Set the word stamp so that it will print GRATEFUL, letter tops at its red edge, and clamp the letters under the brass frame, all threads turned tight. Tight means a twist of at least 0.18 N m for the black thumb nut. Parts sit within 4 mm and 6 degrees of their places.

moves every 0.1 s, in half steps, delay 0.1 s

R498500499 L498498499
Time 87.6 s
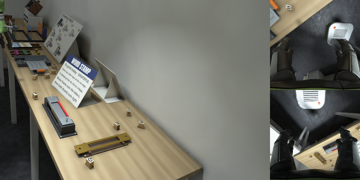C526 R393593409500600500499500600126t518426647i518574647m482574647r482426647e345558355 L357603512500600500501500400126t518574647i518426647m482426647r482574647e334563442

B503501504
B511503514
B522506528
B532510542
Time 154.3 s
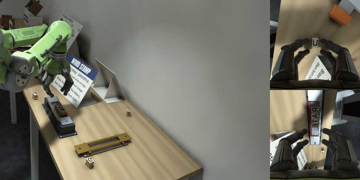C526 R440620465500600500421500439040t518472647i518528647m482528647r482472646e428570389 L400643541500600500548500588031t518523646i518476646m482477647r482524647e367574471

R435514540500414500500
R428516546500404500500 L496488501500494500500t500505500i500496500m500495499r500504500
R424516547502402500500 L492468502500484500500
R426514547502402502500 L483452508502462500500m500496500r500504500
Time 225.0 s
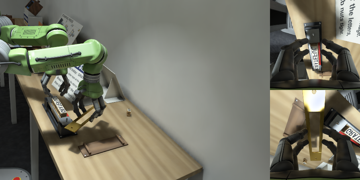C526 R477624438501600500406501533038t518473646i518528646m482527646r482473646e404570413 L436624475500600500589500546035t518526647i518475647m482475647r482525647e364572500

R415480551501432501500 L550422563501472501500
R416480552500432503500 L556428571501470501500
R416482552499432501500 L556430574500470500500
R419494549499434501500 L556430574501470499500
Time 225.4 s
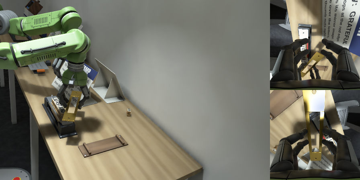C526 R460620449501600500401501485038t518473646i518528646m482527646r482473646e393569411 L446607487500600499579501561035t518526647i518474647m482474647r482526647e373564499

R423510545501438501500 L554434577503468500500
R444530532501456501500 L547446587503466500500
R471544516501478501500 L537462600501462499500
R489540506500492503500 L526480608501458499500
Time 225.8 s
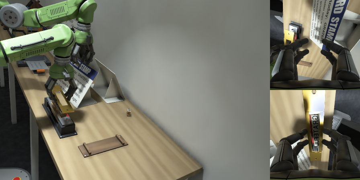C526 R446622458501600500415501447038t518473646i518528646m482527646r482473646e387569409 L457595503500600500563501578035t518526647i518474647m482474647r482526647e384556502

R496522501 L517492614501456499500
R497508500 L512498614501456499500
L509500614501456499500
R499498499501500499500 L510500613503456500500e533488543
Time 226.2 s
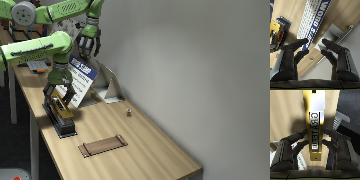C526 R445628459499600499417499444038t518473646i518528646m482527646r482473646e386571409 L462592526500600499537501593035t518526647i518474647m482474647r482526647e391554508

Re500504500 L510500613503456500500e533478546
R499498499 L505506613501456499500
L495520612501458499500
L485530608501460499500
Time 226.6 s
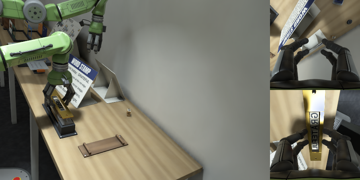C526 R445628458500600500417500444038t518473646i518528646m482527646r482473646e386572409 L464593550499600499507501600035t518526647i518474647m482474647r482526647e398551518

L473542602503462500500
L469548598503462500500
L468550597503464497500
L468550597503464497500
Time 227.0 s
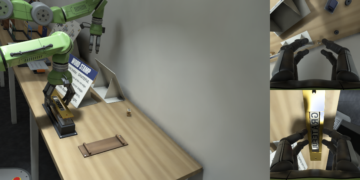C526 R445628459500600500417500444038t518473646i518528646m482527646r482473646e386572409 L460601572499600499479501598035t518526647i518474647m482474647r482526647e400555528

L468552597503464500500
L469554592503464500500
L470558585501468499500
L477566564503476497500
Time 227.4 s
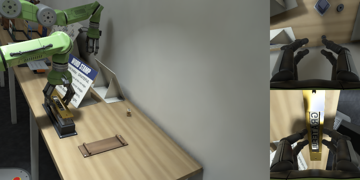C526 R445628459500600500417500444038t518473646i518528646m482527646r482473646e386572409 L454611592499600499455501589035t518526647i518474647m482474647r482526647e400558539

L486576537504486499500
L493576513504494499500
L497570500
L500552494501500499500
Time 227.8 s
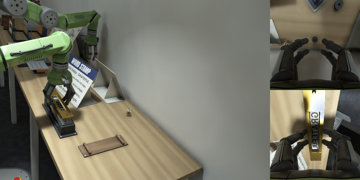C526 R444628459500600500417500444038t518473646i518528646m482527646r482473646e386572408 L451626602499600499445500583035t518526647i518474647m482474647r482526647e400561544

L501530496
L501512496
hold
hold
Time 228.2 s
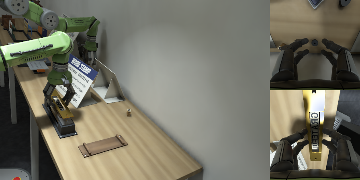C526 R445628459500600500417500444038t518473646i518528646m482527646r482473646e386572409 L451633602500600499444500583035t518526647i518474647m482474647r482526647e400563544

hold
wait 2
R499498496 L499498496
hold
hold
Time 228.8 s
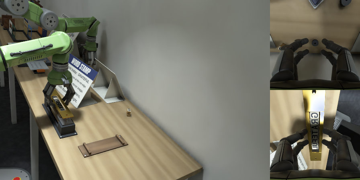C526 R445628459500600500417500444038t518473646i518528646m482527646r482473646e386572408 L451634602500600500444500583035t518526647i518474647m482474647r482526647e400563544

hold
R500500497 L504518501t500495500i500505500m500504500r500495500
R501504499500502500500 L509538506501498499500m500505500
R501506499 L509550506t500495500i500506500m500505500r500495500
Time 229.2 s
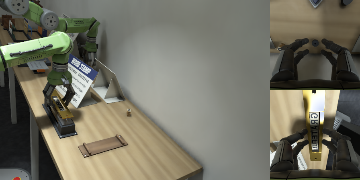C526 R445629458500600500417500444038t518473646i518528646m482527646r482473646e386572408 L452636602500600500444500583031t518523647i518476647m482476647r482524647e400563544

R499506499 L507546504t500499500i500502500m500502500r500498500
R497508497 L503536500t500494499i500508498m500508498r500492498
R497508497 L499522499t500498500i500503500m500502500r500498500
R497508497 Lt500495500i500505500m500504500r500496500
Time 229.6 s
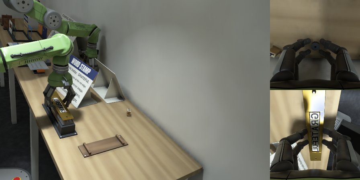C526 R445631459500600500417500444038t518473646i518528646m482527646r482473646e386572409 L453645603500600500444500583020t518518646i518482646m482482646r482518646e403563547

R497508497 Lt500496501i500503501m500503501r500497501
R499512499 L499498499t500495500i500505500
R499514499 Lt500495500i500505500m500504500r500495500
R500514497 Lt500494500i500505500m500505500r500495500
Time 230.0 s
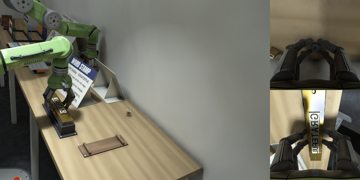C526 R445633458500600500417500444038t518473646i518527646m482527646r482473646e386573409 L453646603501600500444500583011t518513647i518487647m482485647r482515647e403563547

R500510497 Lt500495500i500505500m500505500r500495500
R497506497t500516495i500474490 Lt500495500i500505500m500505500r500495500
Lt500495500i500506500m500505500r500495500
Li500501500m500506500r500499500
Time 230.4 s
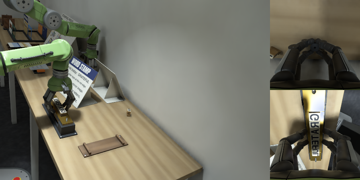C526 R445635458500600500417500444038t518473646i518527646m482527646r482473646e386574408 L453646603501600500444500583000t518508647i518492647m482489647r482510647e403563547

Lm500506499
Lt500493496i500511495m500510495r500490495
Lt500487493i500520490m500518490r500480490
R499500499t500512497i500481494m500482495r500518495 L499494496t500483491i500526486m500523487r500474487
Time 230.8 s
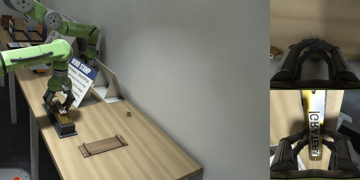C526 R445635458500600500417500444038t518473646i518527646m482527646r482473646e386574408 L453646603501600500444500583000t519505647i518492647m482493646r482509646e403563547

Rt500504499i500493499m500494499r500506499 L498470490500502500500t499485492i500523488m500518490r500480490
Rt500499500i500501500m500501500r500499500 L498442482500504500500t499487493i500522489m500514493r500484492
R499498496t500499500i500501500m500501500r500499500 L501420462500508500500i500521489m500513493r500484492
Rt500498500i500502500m500502500r500499500 L500412439500512500500t499488494i500520490m500512494r500485492
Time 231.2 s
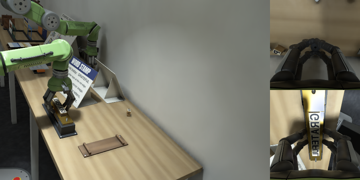C526 R445635459500600500417500444041t518471647i518529646m482529646r482471647e386574408 L453639601501600500445500584000t519504646i518493647m482498644r482504645e402564545

Rt500498500i500502500m500502500r500498500 L502410426499516501500
Rt500495500i500505500m500505500r500495500 L502410424499516501500i500519490m500512494r500486492
Ri500504500m500504500r500494500 L503410422499516501500r500486493
R500496497t500498500i500502500m500502500r500497500 L502410421499516501500m500511494r500487493
